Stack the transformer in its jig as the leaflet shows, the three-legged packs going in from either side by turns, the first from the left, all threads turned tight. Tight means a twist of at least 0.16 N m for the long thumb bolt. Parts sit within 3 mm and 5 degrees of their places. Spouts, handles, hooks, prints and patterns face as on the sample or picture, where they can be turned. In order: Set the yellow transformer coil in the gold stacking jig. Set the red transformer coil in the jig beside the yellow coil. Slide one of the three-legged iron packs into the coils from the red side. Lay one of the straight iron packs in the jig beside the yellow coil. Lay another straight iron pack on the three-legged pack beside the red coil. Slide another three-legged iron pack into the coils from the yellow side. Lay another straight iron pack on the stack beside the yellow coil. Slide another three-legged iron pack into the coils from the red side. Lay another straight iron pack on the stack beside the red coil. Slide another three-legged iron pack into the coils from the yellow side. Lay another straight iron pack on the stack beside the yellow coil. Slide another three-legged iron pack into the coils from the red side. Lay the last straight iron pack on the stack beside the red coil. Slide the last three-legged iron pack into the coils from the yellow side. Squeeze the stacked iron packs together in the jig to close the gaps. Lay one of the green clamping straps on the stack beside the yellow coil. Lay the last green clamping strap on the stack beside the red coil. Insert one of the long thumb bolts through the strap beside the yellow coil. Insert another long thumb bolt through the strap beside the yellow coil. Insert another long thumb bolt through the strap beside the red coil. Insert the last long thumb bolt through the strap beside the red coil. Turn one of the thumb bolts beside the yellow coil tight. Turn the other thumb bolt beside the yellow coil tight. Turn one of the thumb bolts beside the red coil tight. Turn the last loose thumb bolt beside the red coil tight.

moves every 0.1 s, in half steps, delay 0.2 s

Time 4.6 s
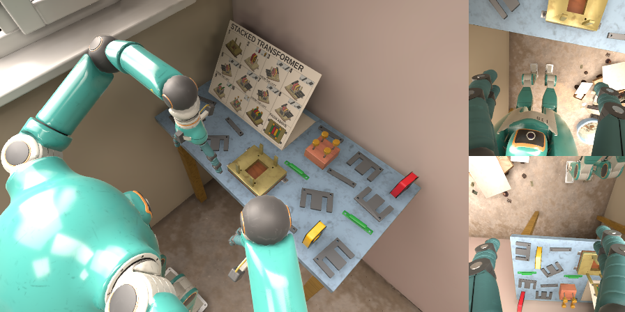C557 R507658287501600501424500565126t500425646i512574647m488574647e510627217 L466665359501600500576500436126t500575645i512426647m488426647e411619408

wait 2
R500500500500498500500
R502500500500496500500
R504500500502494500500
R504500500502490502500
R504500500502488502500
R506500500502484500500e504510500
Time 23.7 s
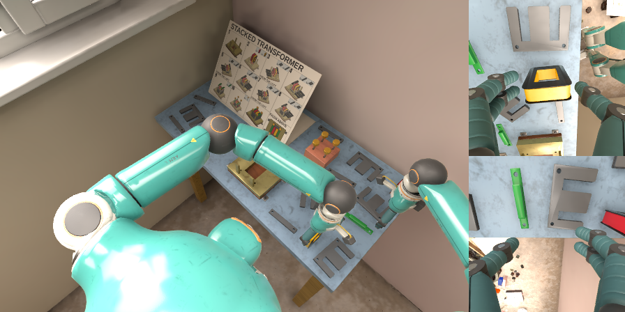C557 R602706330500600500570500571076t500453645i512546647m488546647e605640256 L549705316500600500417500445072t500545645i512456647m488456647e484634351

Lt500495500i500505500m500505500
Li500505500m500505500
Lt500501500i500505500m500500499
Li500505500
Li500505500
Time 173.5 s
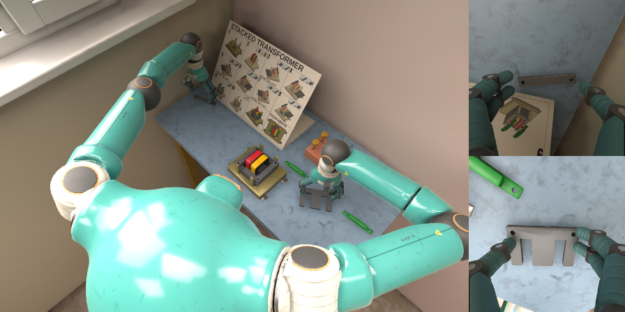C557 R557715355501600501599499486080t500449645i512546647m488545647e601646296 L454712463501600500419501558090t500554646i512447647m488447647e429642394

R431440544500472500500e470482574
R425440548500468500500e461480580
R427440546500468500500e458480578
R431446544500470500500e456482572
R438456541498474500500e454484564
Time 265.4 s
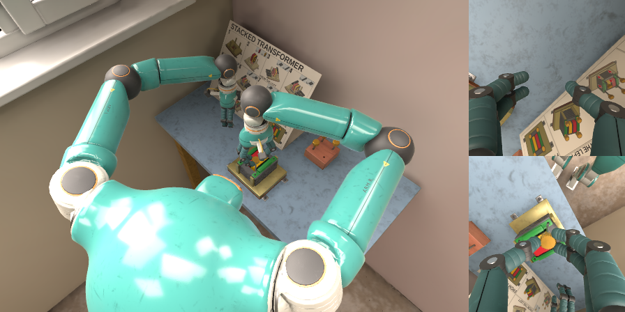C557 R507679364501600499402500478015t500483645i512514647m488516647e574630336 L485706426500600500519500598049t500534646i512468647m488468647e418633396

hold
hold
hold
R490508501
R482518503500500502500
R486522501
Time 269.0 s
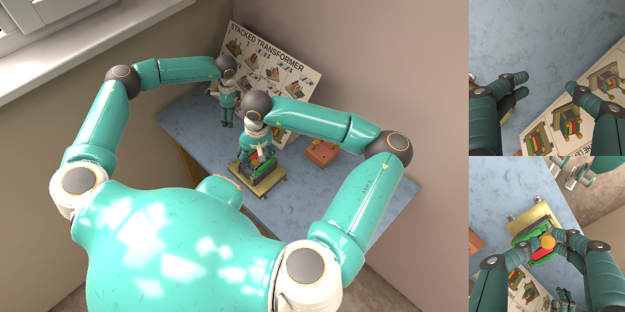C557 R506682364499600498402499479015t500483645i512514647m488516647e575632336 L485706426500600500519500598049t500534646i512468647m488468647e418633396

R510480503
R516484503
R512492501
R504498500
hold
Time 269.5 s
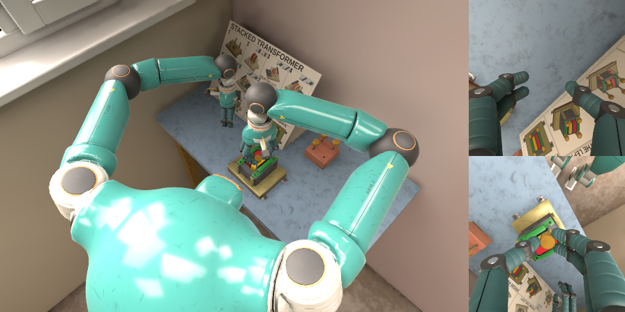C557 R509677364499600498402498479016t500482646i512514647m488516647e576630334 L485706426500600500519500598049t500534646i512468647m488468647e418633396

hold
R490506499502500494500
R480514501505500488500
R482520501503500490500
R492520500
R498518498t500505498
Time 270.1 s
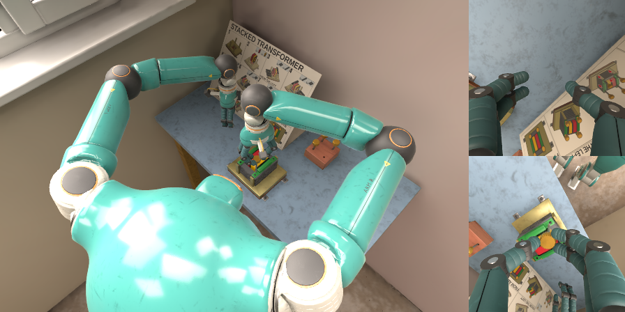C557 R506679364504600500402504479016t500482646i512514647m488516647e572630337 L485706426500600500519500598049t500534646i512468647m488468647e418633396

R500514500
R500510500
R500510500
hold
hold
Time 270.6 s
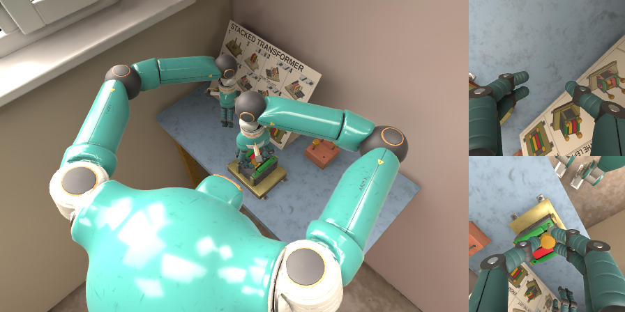C557 R506683364505600500402505479015t500483646i512514647m488516647e572632338 L485706426500600500519500598049t500534646i512468647m488468647e418633396

hold
R500494498
R500484498
R502478500
R504476502
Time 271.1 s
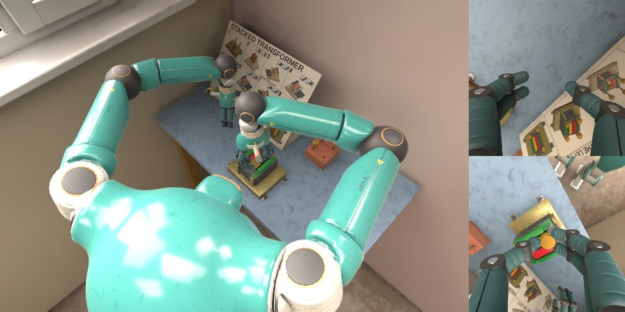C557 R505682364505600500402505479015t500483646i512514647m488516647e572631338 L485706426500600500519500598049t500534646i512468647m488468647e418633396

R510480501
R516484499
R512490499
hold
hold
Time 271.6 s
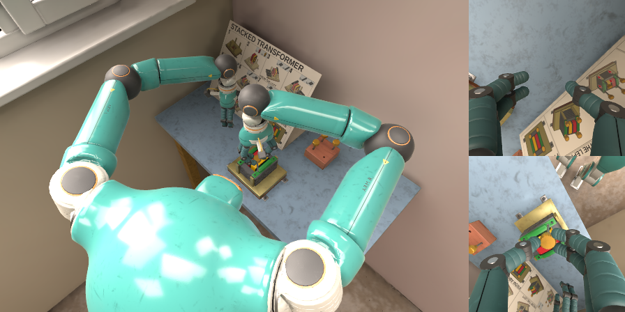C557 R508677364505600500402505479015t500483646i512514647m488516647e574628336 L485706426500600500519500598049t500534646i512468647m488468647e418633396

hold
R490508501500500502500
R482518501500500504500
R486522499
R494520500
R500516500
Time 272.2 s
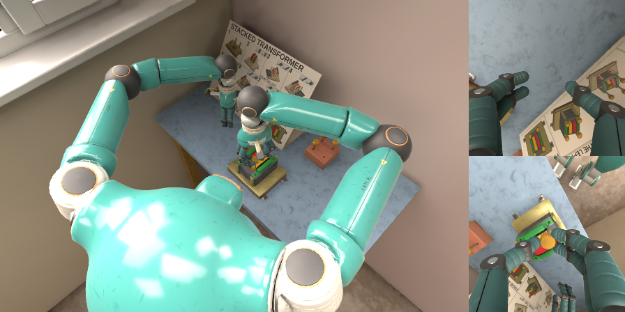C557 R505680364503600500402503479015t500483646i512514647m488516647e573630337 L485706426500600500519500598049t500534646i512468647m488468647e418633396

R500514500
R500512500
R500510498
hold
hold
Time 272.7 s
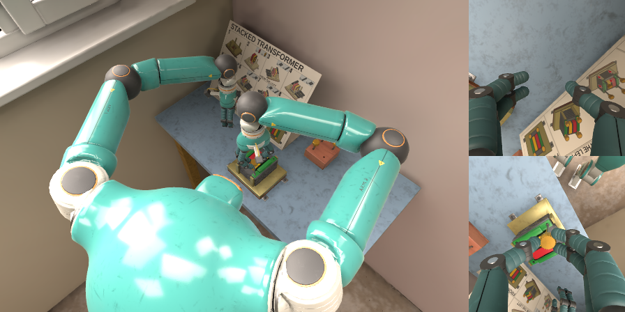C557 R505683364503600500402503479015t500483645i512514647m488516647e573632337 L485706426500600500519500598049t500534646i512468647m488468647e418633396

hold
hold
R500494500
R502484500
R504476502
R506476500
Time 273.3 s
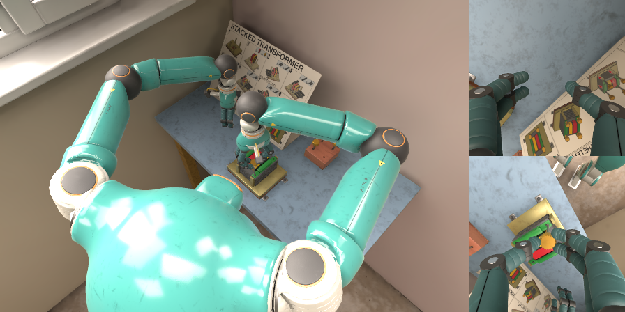C557 R505682364503600500402503479015t500483645i512514647m488516647e573631337 L485706426500600500519500598049t500534646i512468647m488468647e418633396

R510480501
R514486501
R512492503
hold
hold
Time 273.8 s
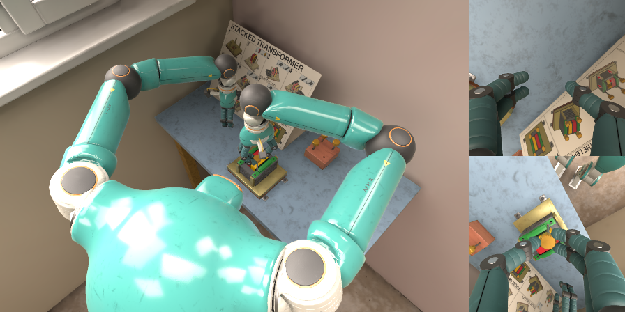C557 R508677364503600500402503479015t500483645i512514647m488516647e574629336 L485706426500600500519500598049t500534646i512468647m488468647e418633396

hold
R492512498500500502500
R484524497
R488526499
R496520500
R500516500
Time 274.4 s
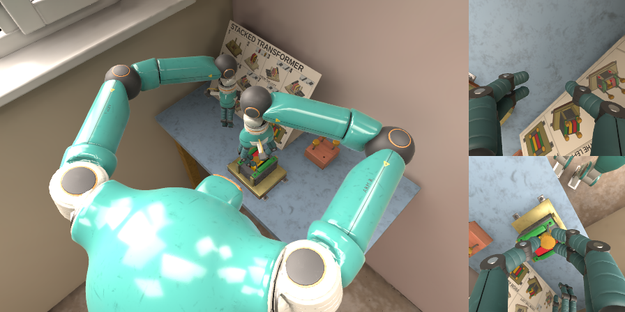C557 R506680364502600500402502479015t500483645i512514647m488516647e574631336 L485706426500600500519500598049t500534646i512468647m488468647e418633396

R500514500
hold
hold
hold
R498510498
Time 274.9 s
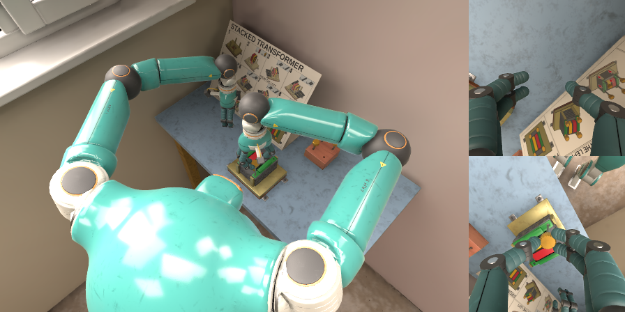C557 R506684364502600500402502479015t500483645i512514647m488516647e574633336 L485706426500600500519500598049t500534646i512468647m488468647e418633396

R498520498
R498526498
R500526500
R500516500
hold
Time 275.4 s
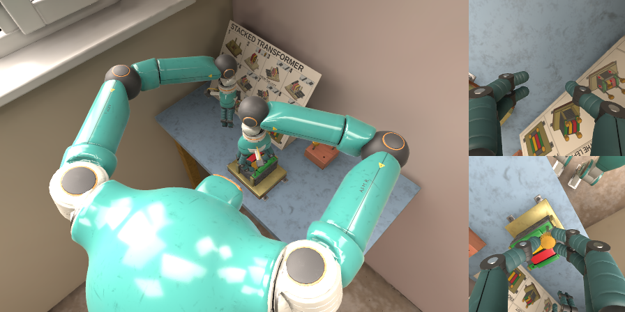C557 R506687364502600500402502479015t500483645i512514647m488516647e574635336 L485706426500600500519500598049t500534646i512468647m488468647e418633396

R500500500
R500500500500500502500
hold
R500502500
R500510500
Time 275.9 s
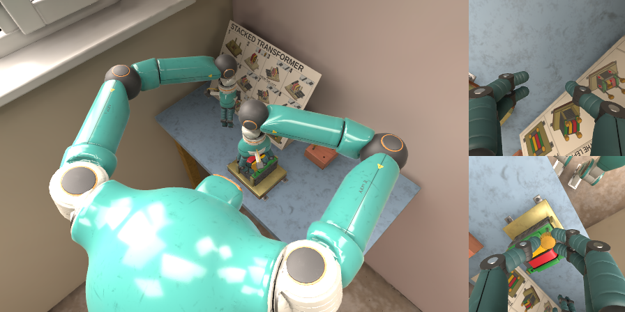C557 R506690364502600500402502479015t500483645i512514647m488516647e574636336 L485706426500600500519500598049t500534646i512468647m488468647e418633396

R500518500
R498522500
R500522500
R500516500
R500512500
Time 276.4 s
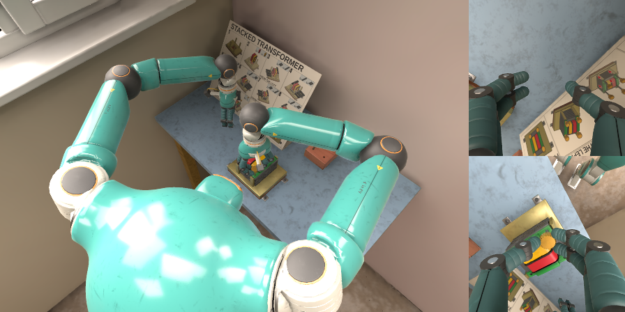C557 R506694364502600500402501479015t500483645i512514647m488516647e574639336 L485706426500600500519500598049t500534646i512468647m488468647e418633396

R500510500
R500510500t500503499i500498499m500497499
Rt500501500i500499500m500499500
R500506500t500499500i500501500m500501500
Rt500498500i500502500m500503500
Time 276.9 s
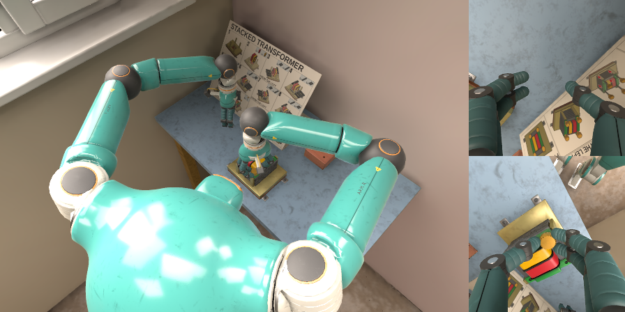C557 R506696364502600500402502479015t500483645i512514647m488516647e574640336 L485706426500600500519500598049t500534646i512468647m488468647e418633396

Rt500496500i500504500m500504500
Rt500495500i500505500m500505500
Rm500503500
Rt500499500i500504500
hold
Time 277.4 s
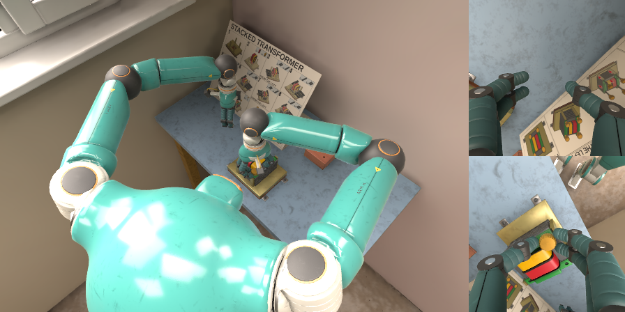C557 R506697364502600500402501479024t500478646i512518647m488520647e574641336 L485706426500600500519500598049t500534646i512468647m488468647e418633396

hold
R500482500t500498500i500503500m500502500
R500464500
R500454500
R500454500500500502500
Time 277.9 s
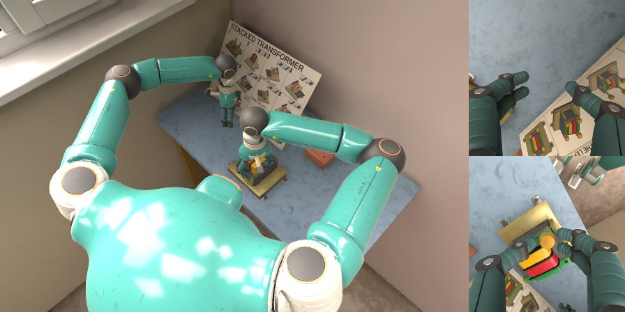C557 R506694364501600500402501479028t500477646i512522647m488522647e574640336 L485706426500600500519500598049t500534646i512468647m488468647e418633396

R500456500
R502462500500500502500
R500476500
R500492500
hold
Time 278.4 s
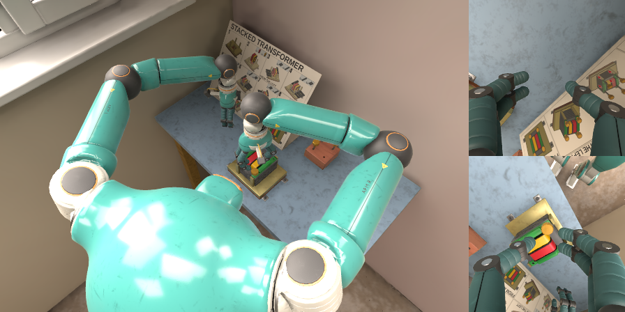C557 R506683364500600500402500479030t500476646i512523647m488523647e575633336 L485706426500600500519500598049t500534646i512468647m488468647e418633396

hold
R500522500
R500544500
R502554500
R502550500
R500540500
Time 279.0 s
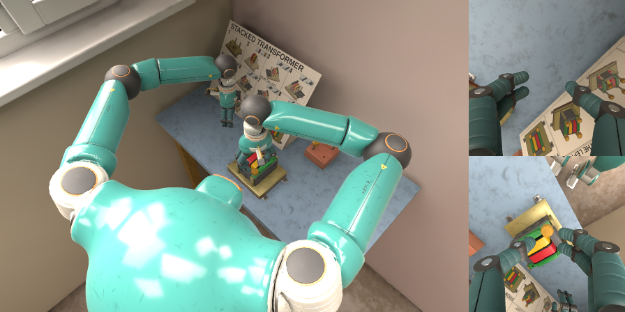C557 R506689364500600500402500479030t500476646i512523647m488523647e575637335 L485706426500600500519500598049t500534646i512468647m488468647e418633396

R500526500
R500512500
hold
hold
Rt500505500i500495500m500495500
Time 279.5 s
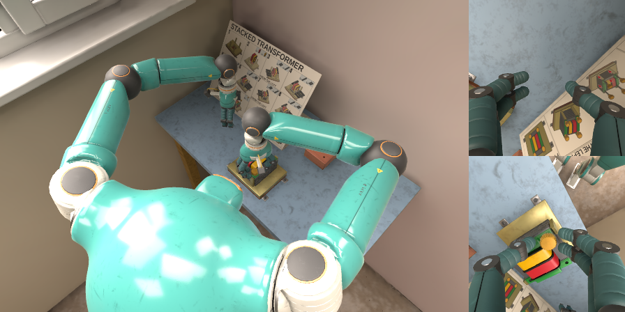C557 R506696364500600500402500479030t500476646i512523647m488523647e575641335 L485706426500600500519500598049t500534646i512468647m488468647e418633396

R500500500
Rt500505500i500495500m500495500
Rt500505500i500495500m500495500
Rt500505500i500495500m500495500
Rt500505500i500495500m500495500
Rt500500499i500495500m500499500
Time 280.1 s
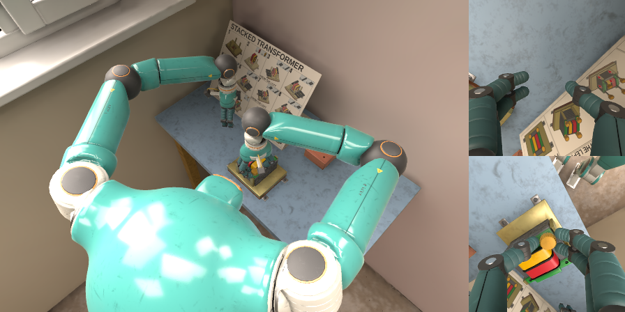C557 R506696364500600500402500479019t500482646i512517647m488517647e575641335 L485706426500600500519500598049t500534646i512468647m488468647e418633396

Rt500502499i500499499m500498499
Rt500506498i500497499m500495498
Rt500511496i500495497m500492497
Rt500510497i500495498
Ri500494498
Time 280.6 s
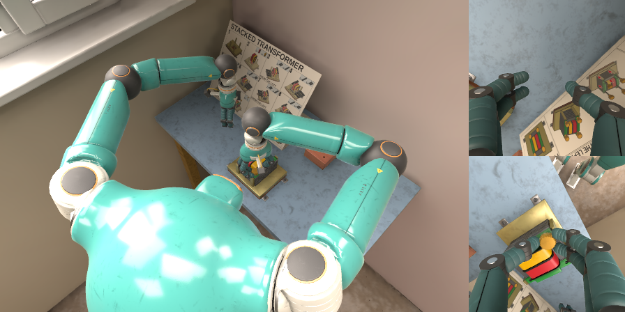C557 R506696364500600500402500479015t500483646i512515647m488516647e575641335 L485706426500600500519500598049t500534646i512468647m488468647e418633396

Rt500508497
hold
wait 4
R500502502
hold
R498502502
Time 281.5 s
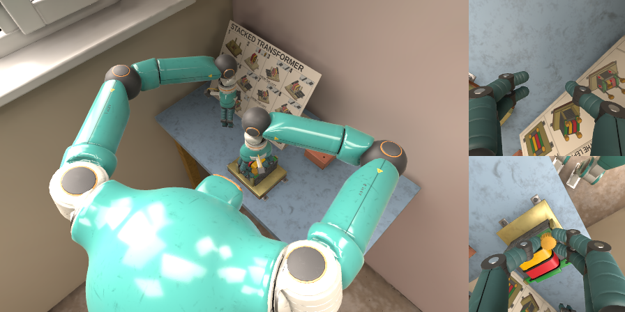C557 R506696364500600500402500479014t500484645i512514646m488516647e575641335 L485706426500600500519500598049t500534646i512468647m488468647e418633396

R496502500
R498504498
Rt500509496i500493497m500491497
R502504498t500510496
Rt500511496i500492497m500490496
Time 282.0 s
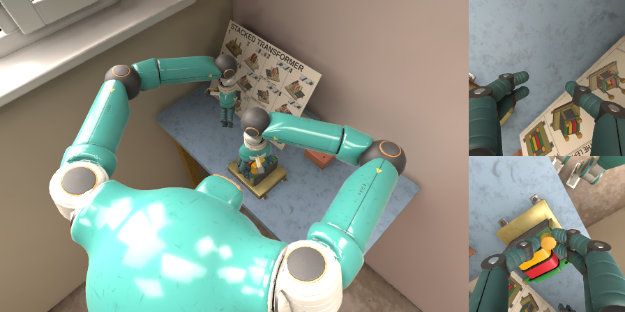C557 R506697364500600500402500479014t500484645i512514646m488516647e574641335 L485706426500600500519500598049t500534646i512468647m488468647e418633396

R502504500
Rm500490497
R500504500
hold
hold
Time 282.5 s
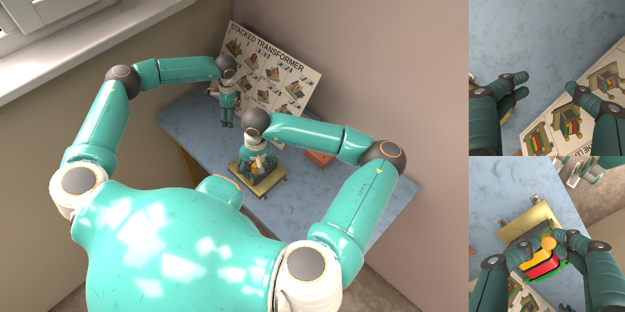C557 R506697364500600500402500479014t500484645i512514646m488516647e575641335 L485706426500600500519500598049t500534646i512468647m488468647e418633396

Rt500508497i500494498m500493497
Rt500503499i500498499m500497499
Rt500499500i500501500m500501500
Rt500498500i500502500m500502500
Rt500497500i500503500m500503500
Rt500496500i500504500m500504500
Ri500504500m500504500
hold
Rt500498500i500502500m500501500
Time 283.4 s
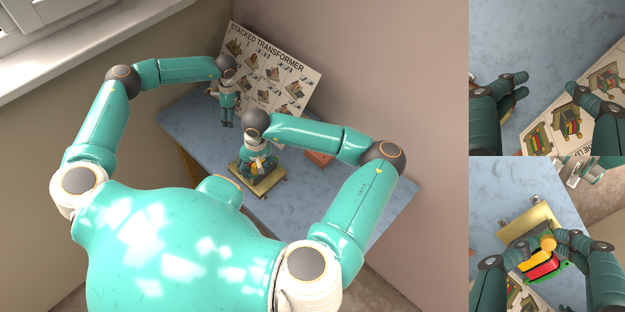C557 R506697364500600500402500479023t500480645i512518646m488520647e575641335 L485706426500600500519500598049t500534646i512468647m488468647e418633396

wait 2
Ri500501500
hold
R500498500
R502482500
R506466502500498500500t500497500i500503500m500502500
R517466511502490500500
R529478518500482500500
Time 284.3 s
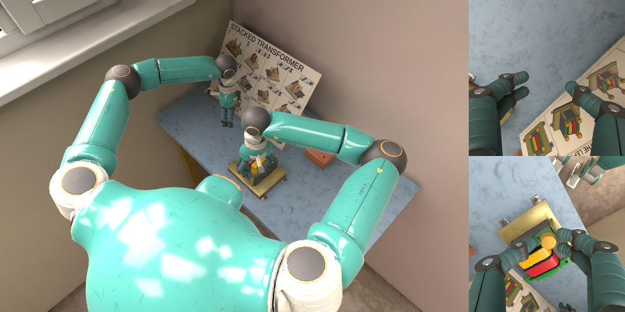C557 R506693364500600500402500478027t500477645i512521646m488522647e575639335 L485706426500600500519500598049t500534646i512468647m488468647e418633396

R541488524500478500500
R550494529500472500500
R564500538500462500500
R577504546500454500500
R587506551500450500500
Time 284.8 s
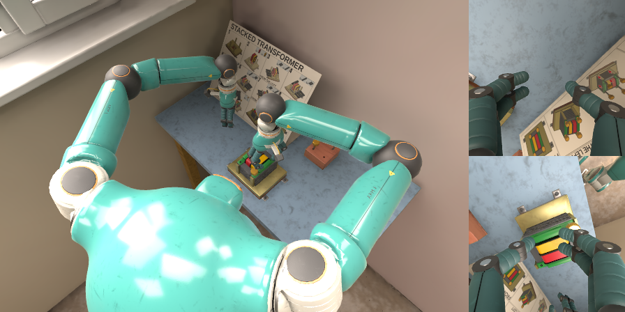C557 R519690372500600500411500455032t500475645i512524646m488523647e581636330 L485706426500600500519500598049t500534646i512468647m488468647e418633396

R589506553502448500500
R587508553502446500500
R587510553502446500500
R585512551500450500500
R579512547500452500500
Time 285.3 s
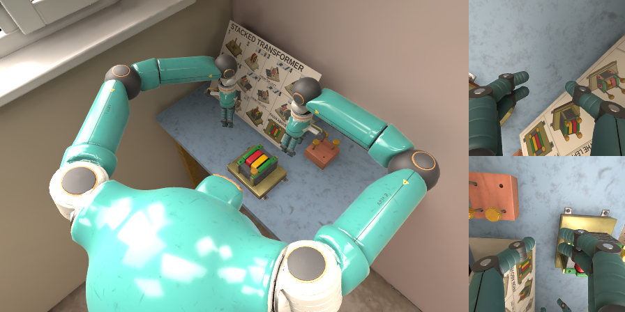C557 R543692386499600500442500419032t500475645i512524646m488523647e586636325 L485706426500600500519500598049t500534646i512468647m488468647e418633396

R564512538502460498500
R547508527502472498500
R523504513502484498500
R508502504
R502500500500500500500
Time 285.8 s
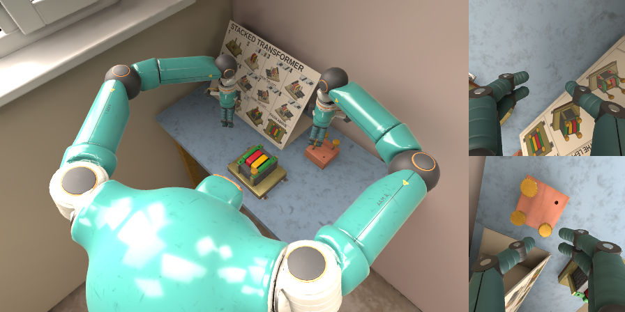C557 R558694394500600500469500405032t500475645i512524646m488523647e586637325 L485706426500600500519500598049t500534646i512468647m488468647e418633396

R500500500
hold
hold
hold
R502518500
R506534500
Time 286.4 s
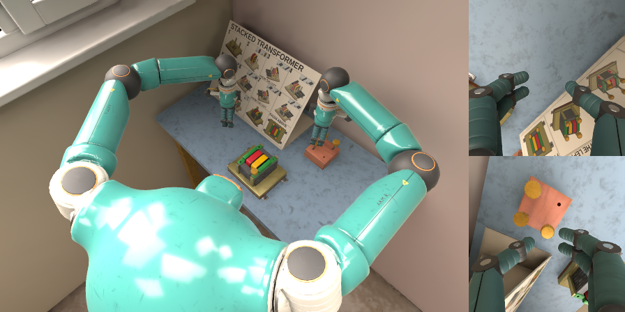C557 R558694394500600500470500405032t500475645i512524646m488523647e586637325 L485706426500600500519500598049t500534646i512468647m488468647e418633396

R506534500
R502522500
R498512500
hold
hold
